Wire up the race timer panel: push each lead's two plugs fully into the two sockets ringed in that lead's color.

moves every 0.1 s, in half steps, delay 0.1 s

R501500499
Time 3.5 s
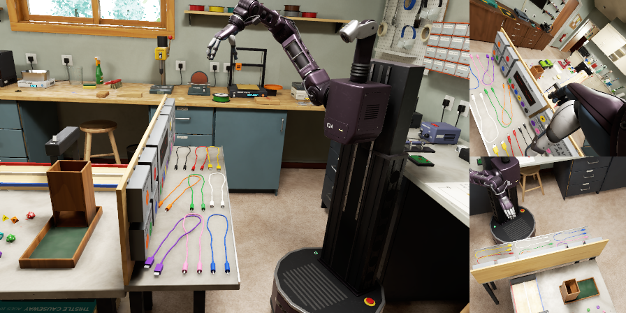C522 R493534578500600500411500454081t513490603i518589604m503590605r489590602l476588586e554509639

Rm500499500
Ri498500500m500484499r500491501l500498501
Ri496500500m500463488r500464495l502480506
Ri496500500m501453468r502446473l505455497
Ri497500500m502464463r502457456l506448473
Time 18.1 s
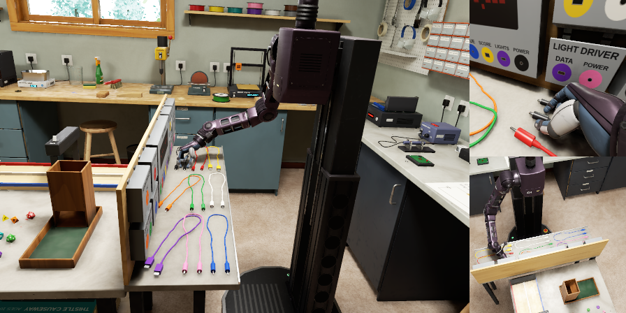C522 R455649588497583444401491492008t517525604i513555605m505537563r492534556l482533550e539589613

Rt494497500
Rt493496501
Rt493501501i500496500
R504512496t495501501i500495500
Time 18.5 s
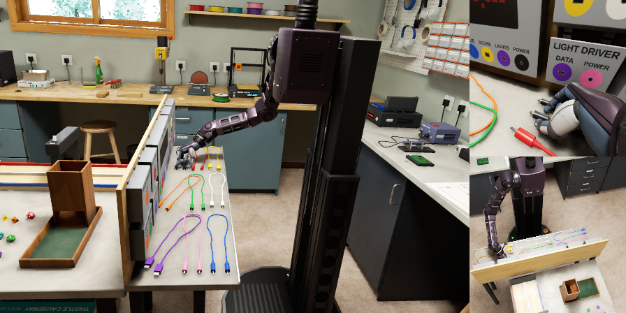C522 R455649587497583444401491492008t517525604i513555605m505537563r492534556l482533550e539589613

R504514496t495502500i500495500
R504516496t495503500i500495500
Rt495503500i500494500
Rt495504500i501493499
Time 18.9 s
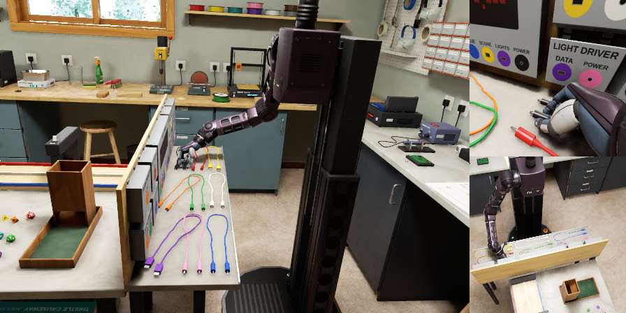C522 R455649588497582443401490492005t517527605i513552606m505537563r492534556l482533550e540589613

R502516494t495505500i501491499
R504506498t495506500i501491499
R503494503t496508497i502488496m500500499r500500499l500500499
R505476510500502497500t497515493i503480491m500500497r500500497l501500498
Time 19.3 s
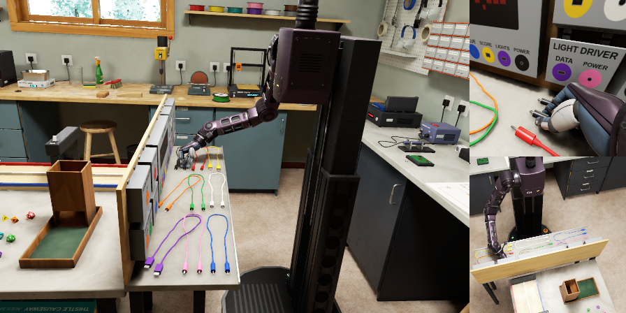C522 R456649588497583444401491492002t517529605i513549607m505537563r492534556l482533550e540589613

R509456516498508496500t500525488i505475487
R522444520497520495500t502521492i501483492m500500497l501500498
R535442521494530495500t504513496i497490496m500500497r500500498l501500498
R542444519493536493500t507515495i501487495r500500498
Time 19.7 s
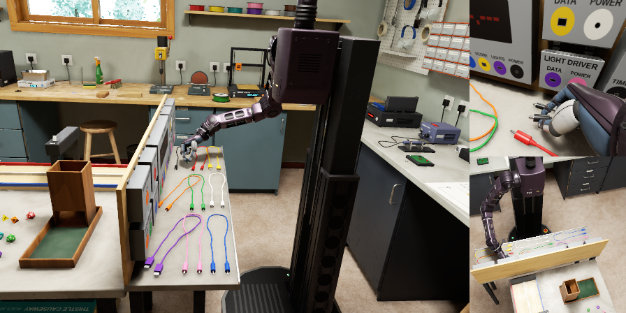C522 R458641591495582443400494501002t512528604i514547606m505537559r492534553l483533548e545586619

R542446519491536492500t505518494i502485494m500500497r500500498l500500498
R535452518490538491500t503520492i503482492r500500498l500500498
R527460521491538489500t501521491i504480490m500500497r500500498
R517470523492538491500t501523490i505478489r500500498l500500498
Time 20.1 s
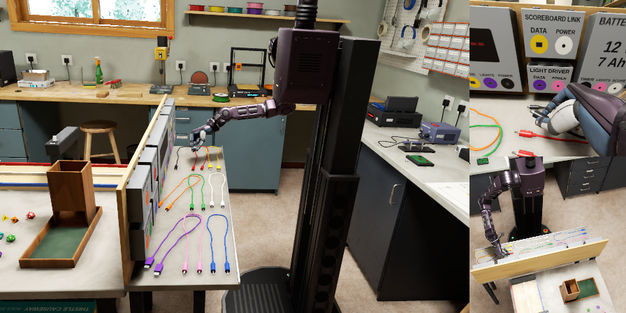C522 R466630596484579441404500527001t517529604i514548606m505537556r492534551l482533546e560583621

R510478525492536491500i503476488m500500498r500500498l500501498
R503486527492538491500m500501498r500501498
R497490527492538491500t499517494i503482493
R492492527492538491500t498510497i502489496r500501499l500501499
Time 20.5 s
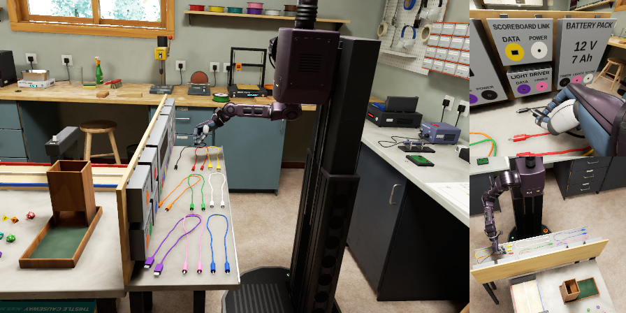C522 R468626601474577442414508550001t518529604i513548606m505537553r492534548l482534544e566586614

R490496526492538491500i501488496
R489498528494538492500i499487495r500501499
R486500528494536492500t501511496i500488495l500501500
R485500529492536491500
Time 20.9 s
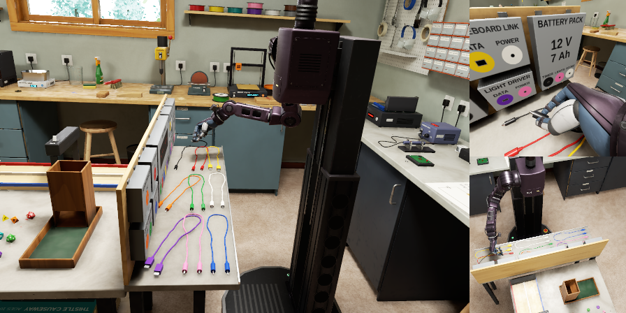C522 R466625607465576446428516568002t516528605i515548606m505538553r492535548l482534543e565591605

R485500529492538491500
R486502528492538491500
R485502526494538492500
R482504527494536492500e462512480
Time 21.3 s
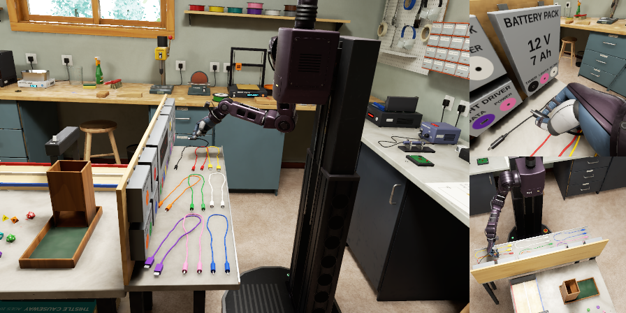C522 R462625614455576452452525584002t518528604i513548606m505538553r492535547l482535543e560595598

R479508527492536491500e463506494
R475520526492536491500e457506494
R470528524494536492500e451504494
R464530516495528493500e452500503
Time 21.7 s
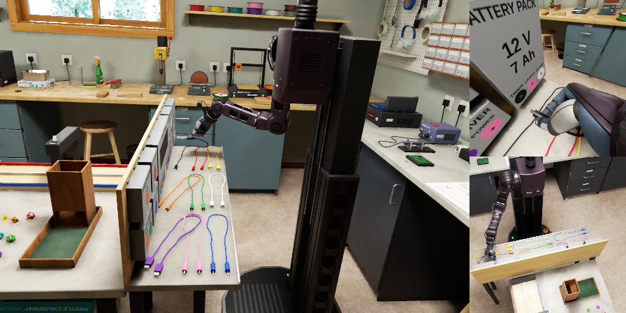C522 R458628620449576460476532592002t518528604i513548606m505538553r492535547l482535543e552597595

R462522509497520495500t500514495i502487495r499501500e455498506
R465514504t500513496i502488496
R473504500t500511496i502489496
R483500498
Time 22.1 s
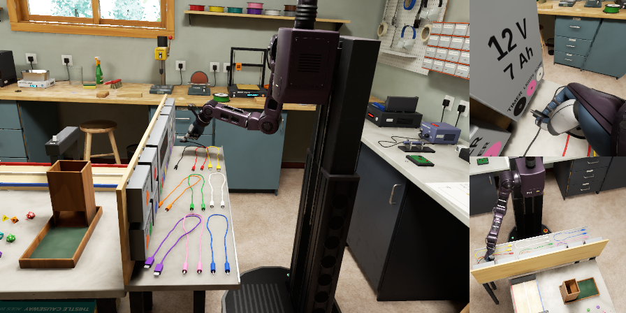C522 R450632622447577465488535593002t518529604i513548606m505538553r491536547l482535543e543597596

hold
R497498497
hold
hold
hold
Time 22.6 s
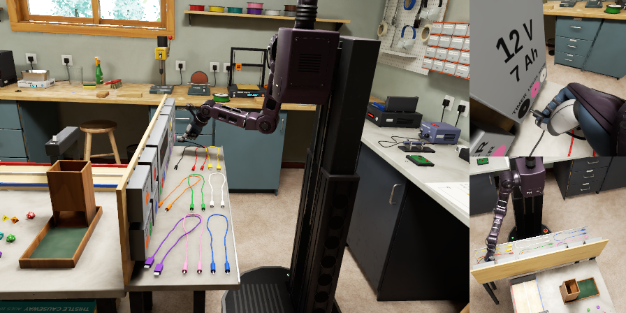C522 R449632622447577465488534593002t518529604i513548606m505538553r491536547l482535543e540597595

R497500500501494501500
R493500502501488501500
R492500503499484501500
R492500503499484501500
R493500502
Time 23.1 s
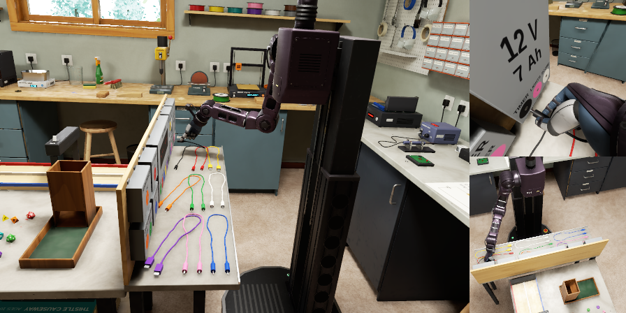C522 R448632622449577461482534592002t518529604i513548606m505538553r491536547l482535543e540596598

R497500497500494500500
hold
hold
hold
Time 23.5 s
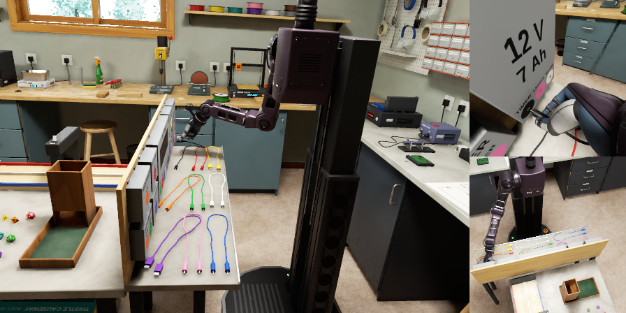C522 R447632622450576458477534591002t518529604i513548606m505538553r491536547l482535543e540595600

R499500499
R494500498501500499500
hold
R494498498
R494498498500502500500
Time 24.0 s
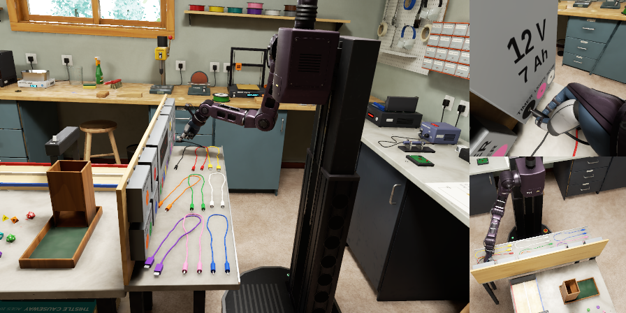C522 R446633622451577459477534591002t518529604i513548606m505538553r491536547l482535543e539595600

R493498496500504497500
R494500495500506497500
R496500496500508497500
Rt499514495i502487495
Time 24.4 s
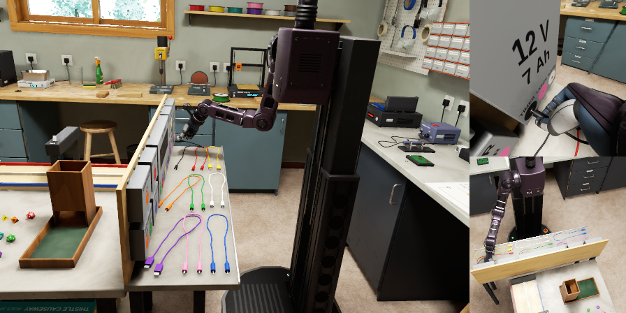C522 R445632622451577460480535592002t518528604i513548606m505538553r491536547l482535543e537595599

R496498499t500516494i503484494
Rt501519493i503482493
Rt502521492i504480491
Rt502522491i503476489
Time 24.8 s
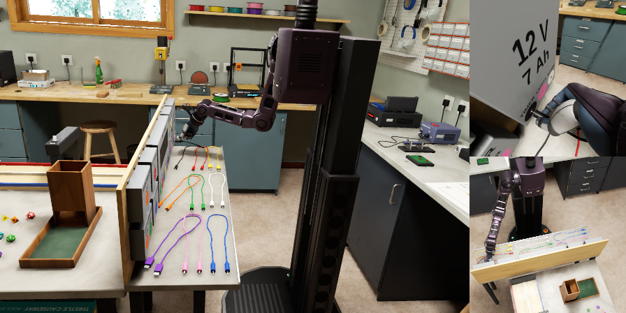C522 R445633622451578461482535592002t517529604i515549606m505538553r491536547l482535543e537596598

Ri502474487
Rt502519492i504479491
Rt502524489i505476488
R496500496501504499500t502528486i506472485
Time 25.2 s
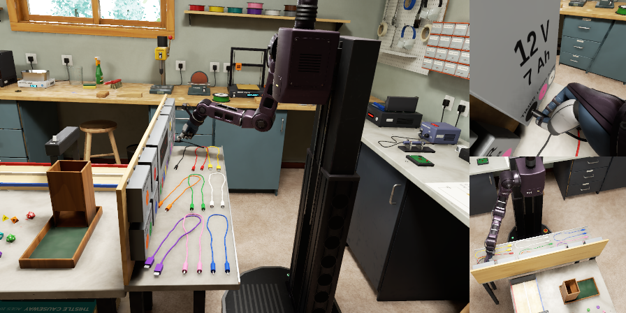C522 R445632622450578461482535592001t517529604i513548606m505538553r491536547l482535543e536596598

R490500494501506499500
R485500492
R483500493500502500500
hold
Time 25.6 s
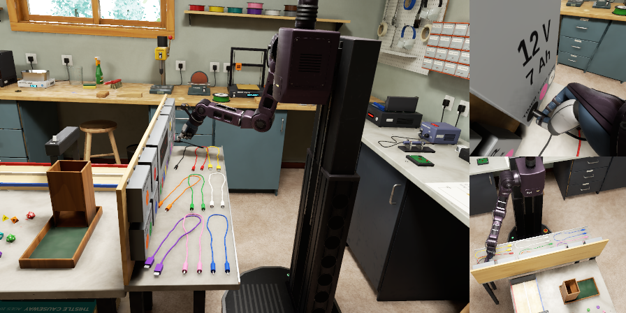C522 R444632622450578463485535593000t517530604i513548606m505538553r491536547l482535543e535596597

hold
hold
hold
hold
R486498495499496501500
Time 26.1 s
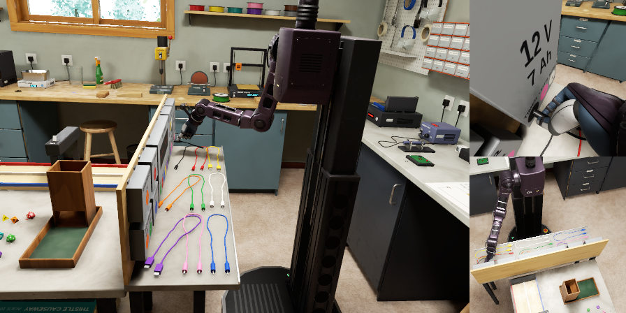C522 R444632622450578463485535593000t516530604i513548606m505538553r491536547l482535543e534596597

R484498497500494503500
hold
hold
Rt504527486
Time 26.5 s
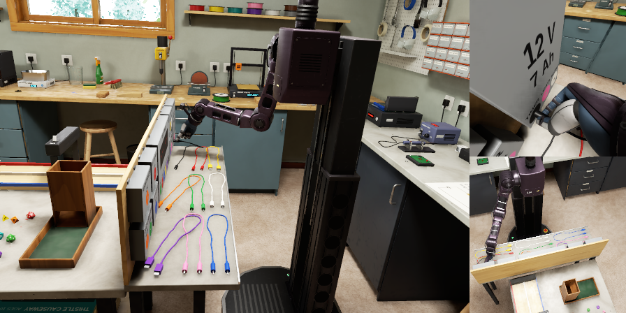C522 R443632622451578462483534592000t516530604i513548606m505538553r491536547l482535543e534595598

hold
hold
R487500494499498501500
R484500494
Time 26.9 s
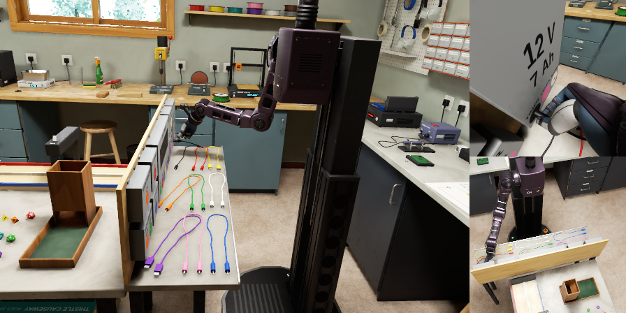C522 R443632622451578462483534592000t517530604i513548606m505538553r491536547l482535543e534595598

R484500494500498503500
hold
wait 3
R491500495t502514495i503484494
R497500497t500501500i500499500
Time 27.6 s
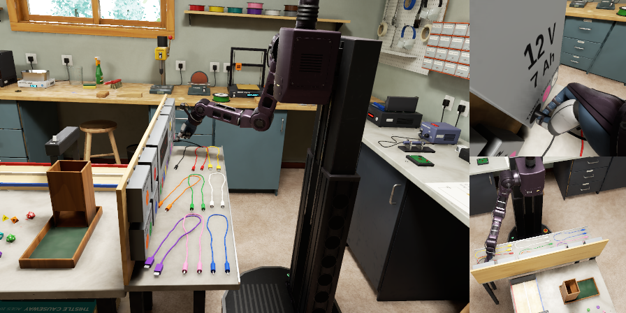C522 R443632622451578461482534592000t517530604i513548606m505538553r491536547l482535543e534595598

R499498499t500498500i500502500
R501498501t500496500i499504500
R503494503t499491500i499508499m500500502r500500501l500500501
R507486504500498500500t498491500i500508498m500500503r500500503l500500503
